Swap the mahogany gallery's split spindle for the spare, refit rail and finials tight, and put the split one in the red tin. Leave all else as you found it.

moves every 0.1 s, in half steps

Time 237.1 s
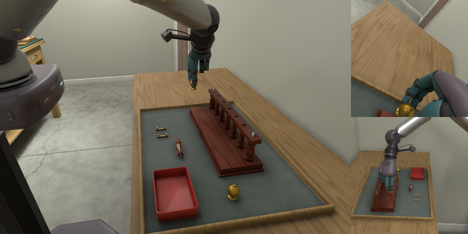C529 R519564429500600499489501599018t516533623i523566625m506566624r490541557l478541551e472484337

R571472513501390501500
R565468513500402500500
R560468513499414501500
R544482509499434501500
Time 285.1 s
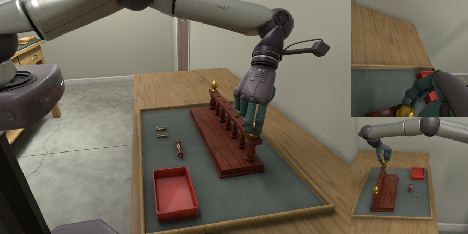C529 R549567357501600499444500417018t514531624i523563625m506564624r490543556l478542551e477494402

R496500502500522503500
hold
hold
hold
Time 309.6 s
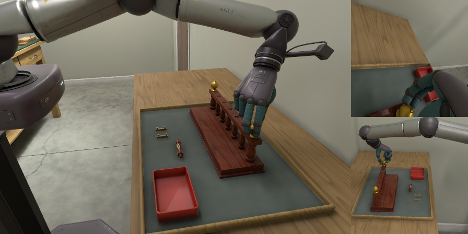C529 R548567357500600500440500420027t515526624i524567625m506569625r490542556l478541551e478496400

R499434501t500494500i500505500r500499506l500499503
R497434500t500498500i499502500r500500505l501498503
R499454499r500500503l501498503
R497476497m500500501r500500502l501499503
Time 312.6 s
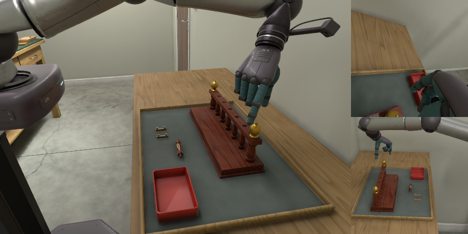C529 R548556357500600501444501417056t515498625i515595626m506543574r490540566l478539560e476489401

R458518509517442500500t500510500i500489500
R445524511520424497500t500514500i500489500
R438528513522414494500t500514500i500488500
R432528513525408488500t500512500i500489500
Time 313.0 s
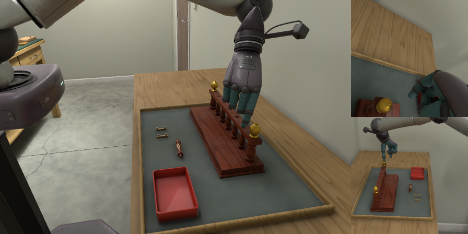C529 R540560359499599512480512403033t515515624i515581626m506543574r490540566l478539560e465474409

R432530513527408487500t500509500i500488500
R432530513528408482500t500501500i500496500
R432532513528408480500t501513497i502485497m500500497r500500498l501500498
R438528513525416477500t500501499i500497499m501500500r499500500l501500500
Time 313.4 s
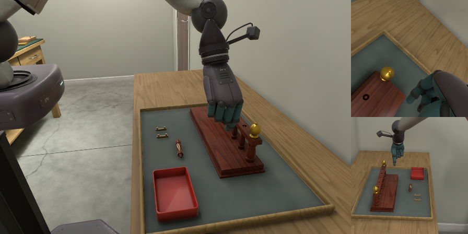C529 R529565363497596528535527410018t515523624i516569625m506543573r490540566l478539559e454455401

R448522508521430478500t501511498i501487497m500500499r500500499l500500499
R456516508517442480500t500497501i499503501m500500502r500500501l500500501
R463516506515450481500t500507499i500493499m500500499r500500499l500500499
R465514505515454481500t499495502i499507502m500500501r500500501l500500501
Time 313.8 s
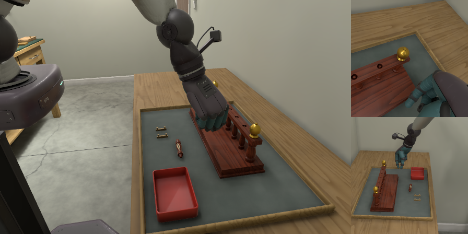C529 R521569365496593537569530434010t516529623i516563624m506543573r490540565l479539559e449445378

R468514505517458483500t499496501i499506501
R468512505517460483500
R469512506515460481500
R469512506515458481500
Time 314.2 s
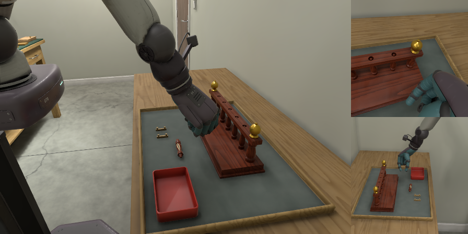C529 R515572366495590543585527455016t515525624i515569625m506543574r490540566l478539560e445445350

R468514508518456478500
R465514508518456476500
R463516509519454474500
R458522509522448468500
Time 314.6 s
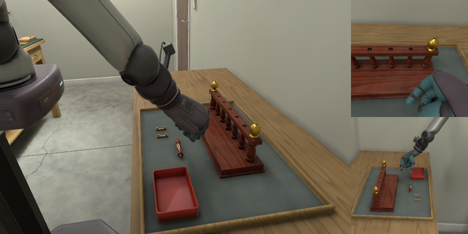C529 R509575368494586550597517481016t515525624i515569625m506543574r490540566l478539560e437457319

R456530511523446467500
R466536506519458471500
R477538503512474481500
R487530505
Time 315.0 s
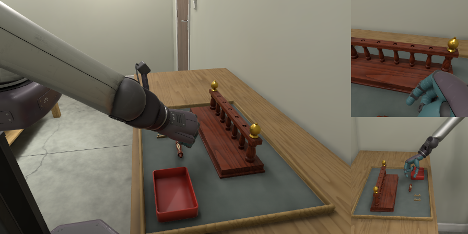C529 R504580369494582557600502508016t515525624i515569625m506543574r490540566l478539560e425483295

R493516504503496497500
R497506503
hold
hold
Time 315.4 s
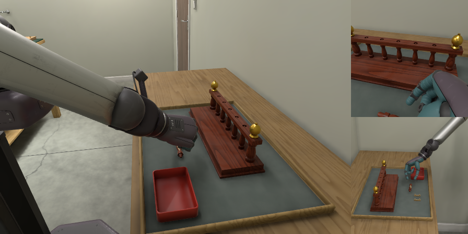C529 R503582370494581558599500510016t515525624i515569625m506543574r490540566l478539560e424487293

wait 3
R499498501
hold
hold
R499514513
R498532523t500501500i500499500
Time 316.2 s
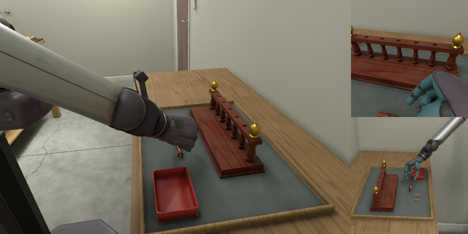C529 R503583371494581558599500510016t515525624i515569625m506543574r490540566l478539560e425487293

R498546531
R498548528
R498544523
R498538517501498499500t500505500i500496500
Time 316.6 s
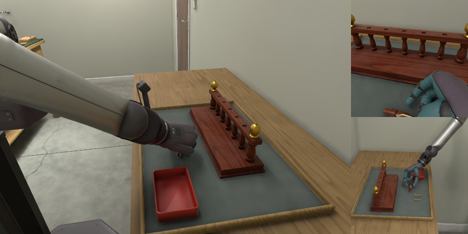C529 R503592375494581558599500510015t515526624i515568625m506543574r490540566l478539560e430494293

R496526510
R497514506t500504500i500495500
Rt500504500i500495500
Ri500495500
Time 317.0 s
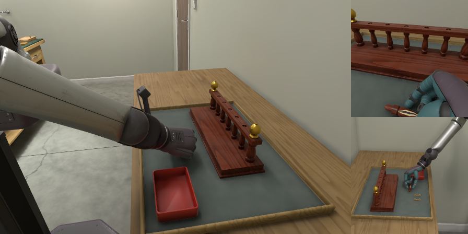C529 R503594376494581559599500511006t515532624i515562626m506543574r490540566l478539560e431498292

Rt500504500i500495500
Rt500501500i500499500
Rt500505498i501495498m500500499r500500499l501500499
Rt501509497i502491497m500500497r500500497l501500497
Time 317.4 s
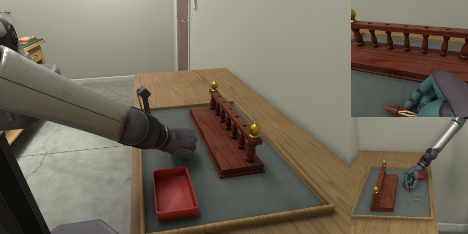C529 R503594376494581559599500511004t515533624i516560625m506543574r490540566l479539559e431498292

Rt501511496i502489496
Rm500500497r500500497l501500497
R497490500t501509498i501491497m500500497r500500497
R497476500t501508498i501492498m500500497r500500497l500500498
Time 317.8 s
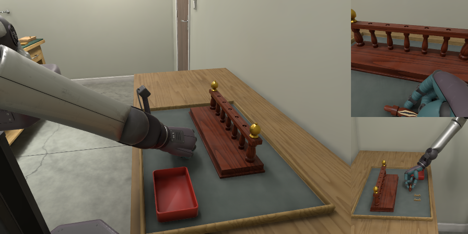C529 R503594376494581559599500511004t515533624i516559625m506543570r490540562l479539556e431498292

R497454494t501507498i501493498m500500497r500500497l500500498
R497432483497500500500t501507498m500500497r500501497l500500498
R493430452i501493498m500500497l500501498
R491442411493498499500t501506498i501494498m500500497r500501498
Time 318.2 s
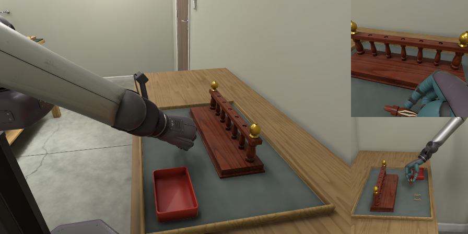C529 R503583371494581558599500511004t515533624i516560625m507544566r490541558l479540553e427489293

R487464377492496500500m500501498r500501499l500501499
R487480357490496499500t501506499r500502499
R487490357490496499500
R487496363490496499500
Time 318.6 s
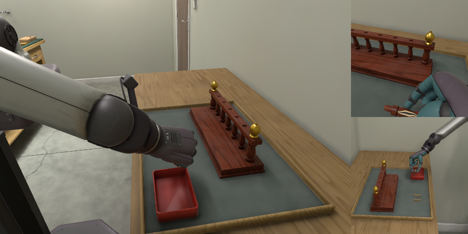C529 R501580348493585553599500513005t515533624i516560625m507544564r490542557l478541552e412486290

R489502387493496499500
R491510420494498500500
R495514453497498500500
R497510480
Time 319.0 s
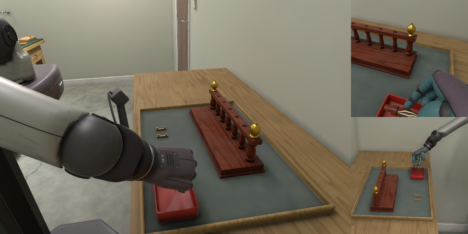C529 R499582334492586550599500515005t515533624i516560625m507544564r490543557l478541552e405488288

R498504493
hold
hold
hold
R497514500499502499500
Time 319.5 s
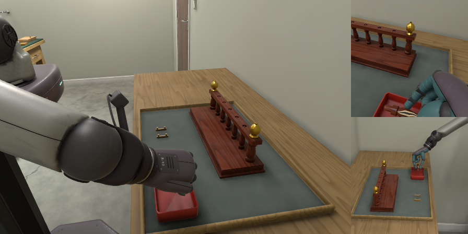C529 R499582333492586550599500515005t515533624i516560625m507544564r490543557l478541552e405489288

R497530497
R497546497
R499550499
R499542501
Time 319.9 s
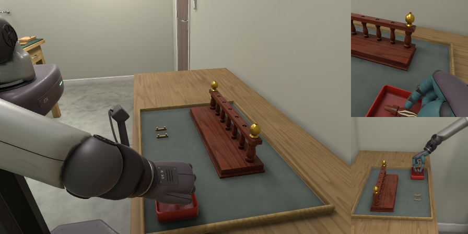C529 R499589333493586550599500514005t515533624i516560625m507544564r490543557l478541552e405494287

R497530503497500500500
R499516501
hold
R499500501500500500500
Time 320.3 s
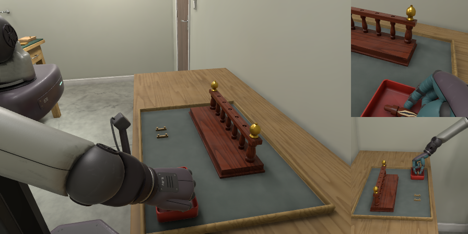C529 R499593333493587549599500514005t515533624i516560625m507544564r490543557l478541552e407496286

hold
Ri500495499m500500501r500500501
hold
Rt500503499i500497499
Rt500499500i501499500m500500499r500500499
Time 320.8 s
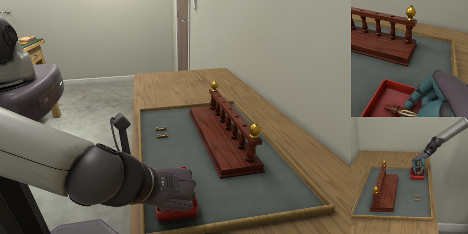C529 R499592333493587549599500514005t515533624i515561626m507544565r490542558l478541552e406496286

R499498501t500497500i500502500
R499496501t500496500i500504500
Rt500494500i500506500m500500502r500500502l500500502
Rt500496500i500505500m500498504r500500503
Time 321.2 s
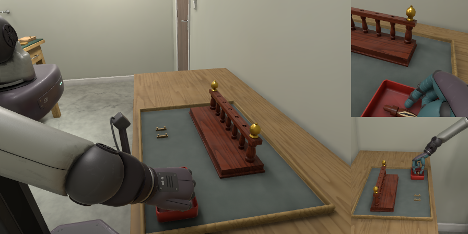C529 R499592333493587549599500514011t515528624i516564626m507544565r490542558l478541553e406496286

R500486503i499503500m500499507r500499504l501498505
R500468503m500500504r499500504
R499446501t500490500i500510500m500501504r499500502l500500503
R499430499t500483500i500517500r500500502l500500502
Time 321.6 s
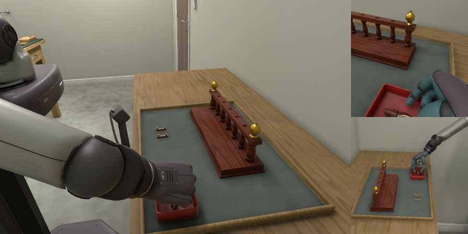C529 R499588333493587549599500514018t515524624i515570626m507544571r490542563l479539557e406493287

R500412492r500500502l500500502
R501396482m500500502
R502382472r500499501
R503372467r500499501
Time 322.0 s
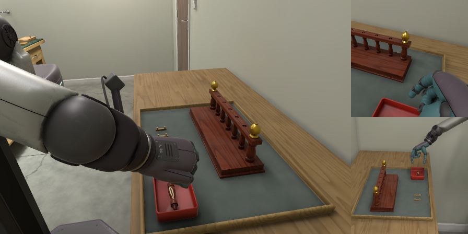C529 R499571330493587549599500514039t515510624i515584626m507544574r490542565l478539559e401481291

R503380467
R504404473r500499501
R502436483
hold
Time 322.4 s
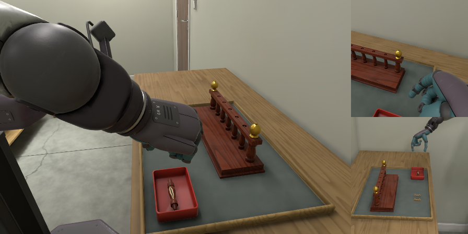C529 R500554325493587549599500514040t515509624i515584626m507544574r490540566l478539559e397472295

hold
hold
R499498501
hold
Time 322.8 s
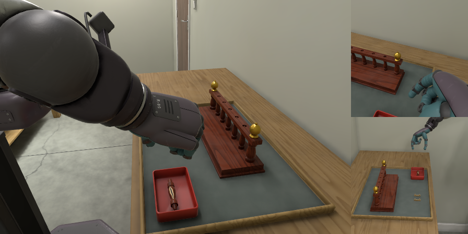C529 R500553324493587549599500514040t515509624i515584626m507544574r490540566l478539559e397472296

hold
hold
hold
hold
